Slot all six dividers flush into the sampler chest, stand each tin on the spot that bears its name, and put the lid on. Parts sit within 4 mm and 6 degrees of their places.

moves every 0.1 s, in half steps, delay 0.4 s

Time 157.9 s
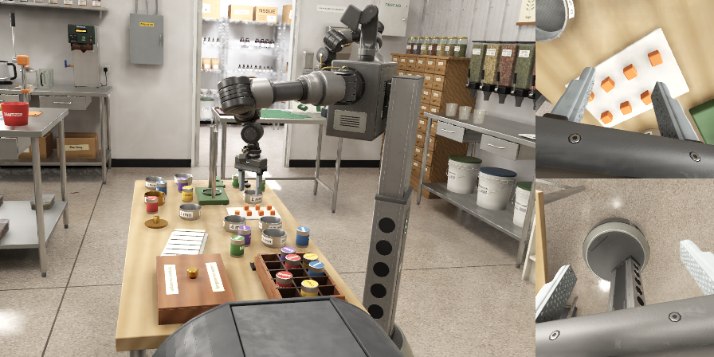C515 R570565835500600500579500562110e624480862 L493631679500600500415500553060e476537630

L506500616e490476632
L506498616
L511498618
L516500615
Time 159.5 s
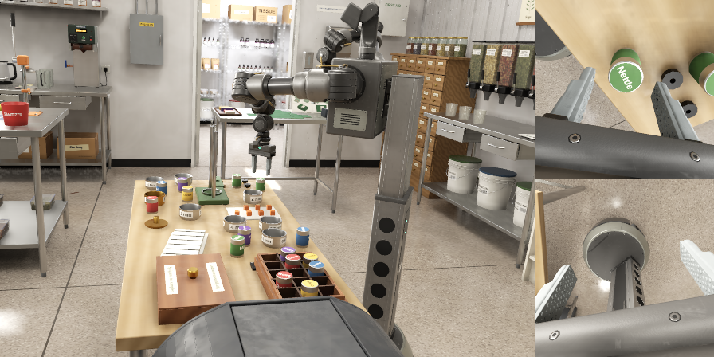C515 R570565836500600500579500562110e624479863 L502640765500600500415501553060e485544714

Re502482488 L500500500
L500504500
L500508498
L500510498
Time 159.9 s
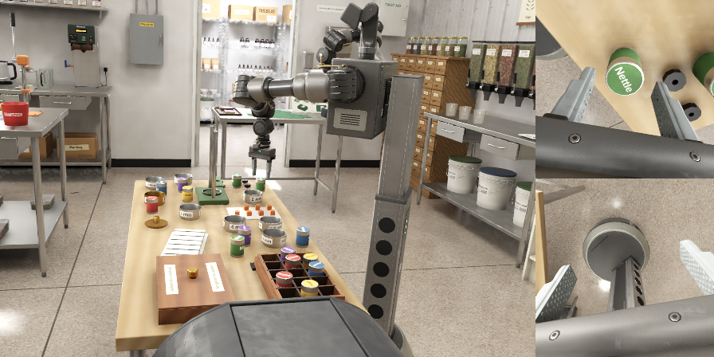C515 R570565835500600500579500562110e624479863 L502641765500600500415500553060e485544714

L500510500
L500512502
L500512500
L500510500
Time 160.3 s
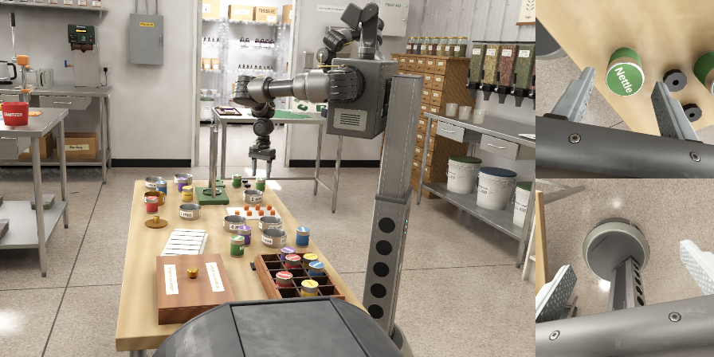C515 R570565835500600500579500562110e624477861 L502642765500600500415500553060e485545714

L500510498
L500512500
L500512500
hold
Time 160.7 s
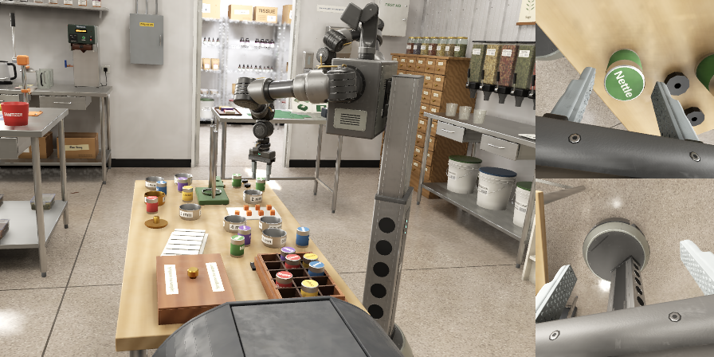C515 R570565836500600500579500562110e624477861 L502644765500600500415500553060e486547714

hold
L502500500500500500475
hold
hold
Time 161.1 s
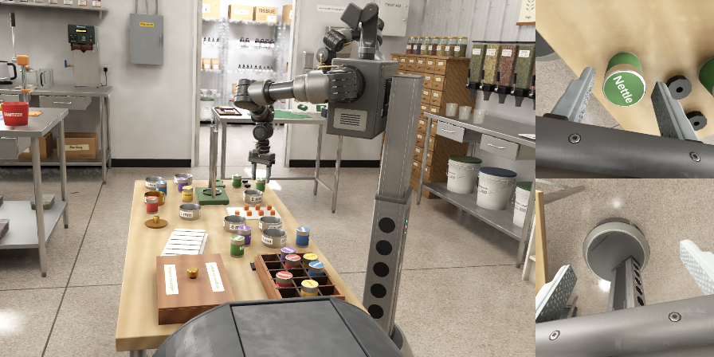C515 R570565835500600500579500562110e624477861 L502646765500600500415500553060e486548715

hold
hold
hold
hold
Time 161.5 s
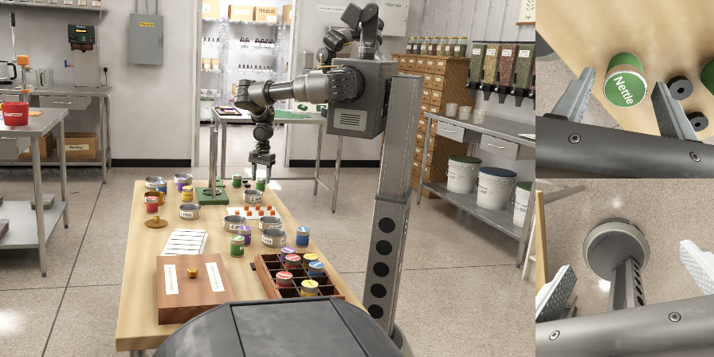C515 R570565835500600500579500562110e624477861 L502647765500600500415500553060e486548715

L500498498500500500492
hold
hold
L500500500
hold
hold
L500500500
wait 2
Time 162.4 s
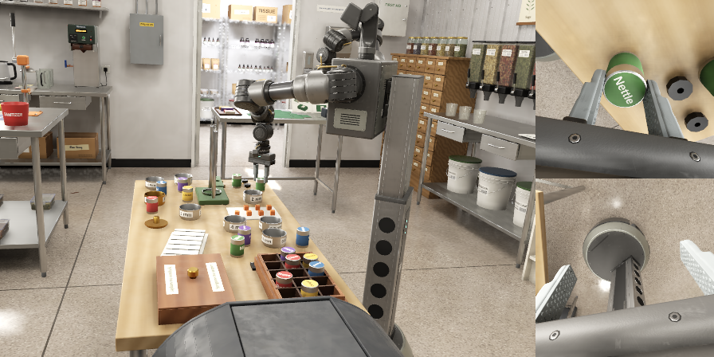C515 R570565836500600500579500562110e624477861 L502647765500600500415500553040e486548715

L500476500
L500450498
L499420494
L498406484
L490416453e471422457
L486440417e464424434
L481466394e461450414
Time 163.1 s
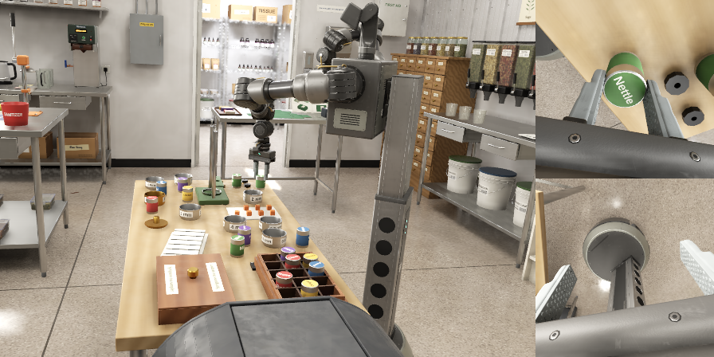C515 R570565836500600500579500562110e624477861 L502642765500600500415500553040e485545714

L480484384e462474402
L480498384
L478500384
L480500386
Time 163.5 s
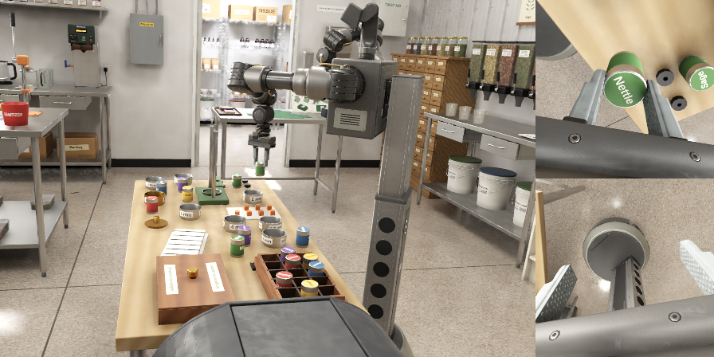C515 R570565836500600500579500562110e624477861 L501626757500600500415499553040e479531706

L480500386
L480500384
L480500384e499494379
L482500385e507490380
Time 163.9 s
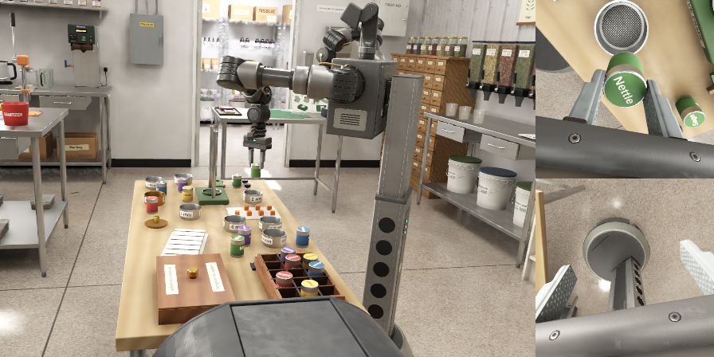C515 R570565835500600500579500562110e624477861 L496624733500600500415500553040e472527684

L484500385
L486500385
L490500386
L492500384
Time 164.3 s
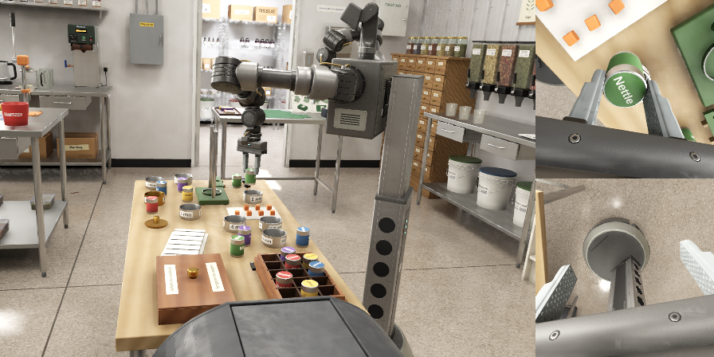C515 R570565835500600500579500562110e624477861 L492624709500600500415500553040e470527660

L496500384
L500500383
L504498385
L508498384
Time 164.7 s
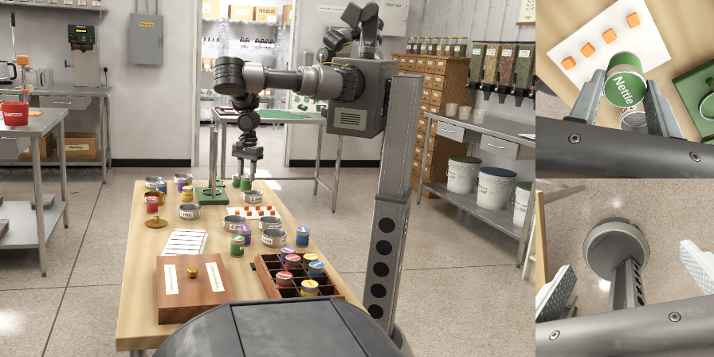C515 R570565836500600500579500562110e624477862 L489624685500600500415500553040e475527633

L514500385
L518500387
L522500386
L527500390
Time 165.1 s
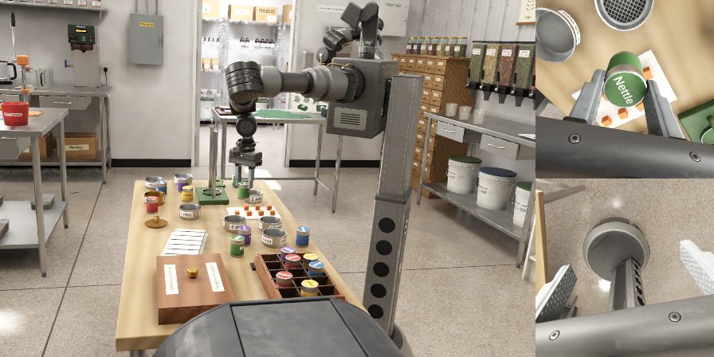C515 R570565835500600500579500562110e624477862 L488624661500600500415500553040e489528607

L533500389
L537500393
L541500390e621506455
L545500392e613484466
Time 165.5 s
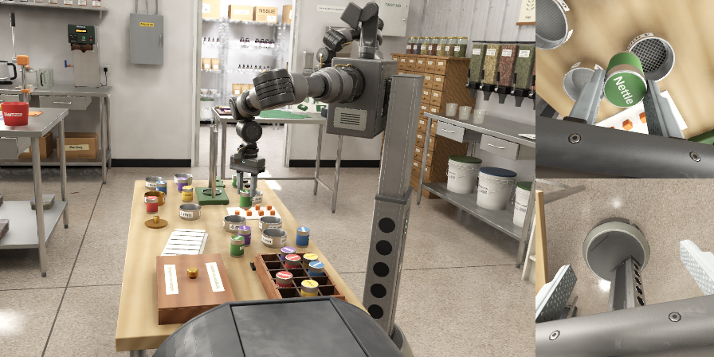C515 R570565835500600500579500562110e624477862 L492624637500600501415500553040e511531585

L547500393e604466475
L548498397e599468486
L552498397
L554500399
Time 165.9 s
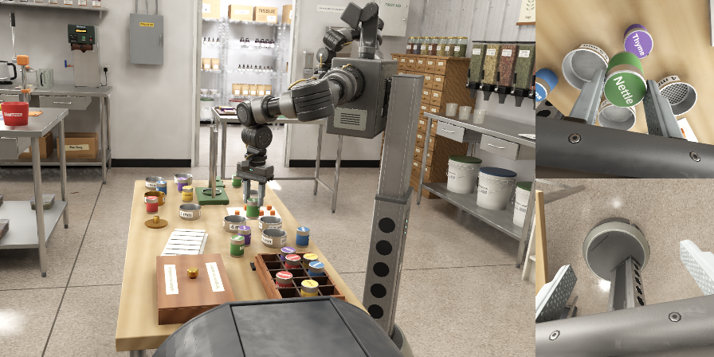C515 R570565835500600500579500562110e624477861 L499624615500600501415500553040e538535573

L558500400
L560500400e577490505
Re500500500 L562500402
L563500406
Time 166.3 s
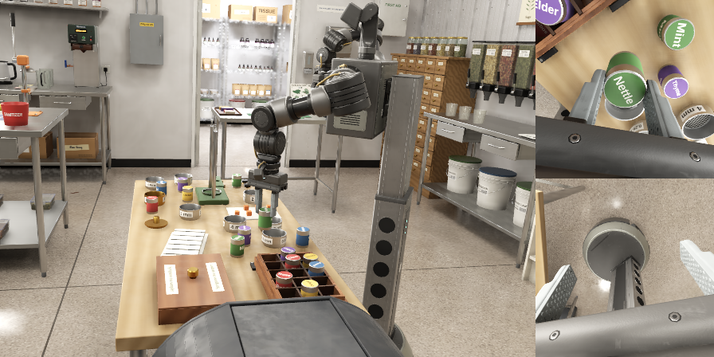C515 R570565835500600500579500562110e624477861 L511624590500600500415500553040e563528569

L565500405e551488508
L567500405e545494508
L567500407e537494507
L567506409
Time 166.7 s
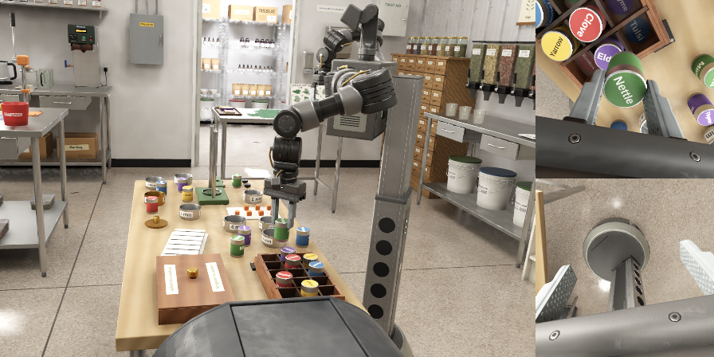C515 R570564835500600500579500562110e624477861 L523624569500600500415500553040e578525570

L564512417
L549518438
L533520458
L516516480
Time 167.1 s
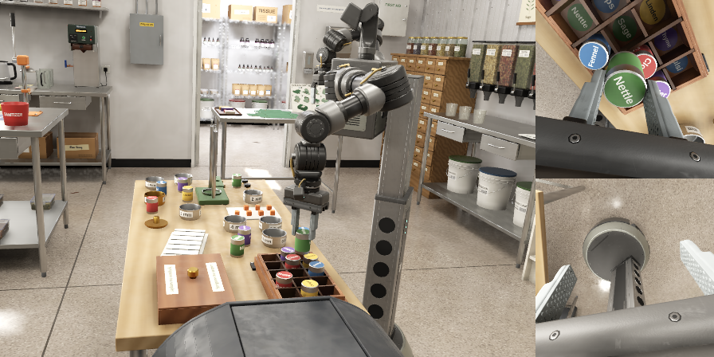C515 R570565835500600500579500562110e624477861 L535624552500600500415500553040e584524571

hold
hold
hold
hold
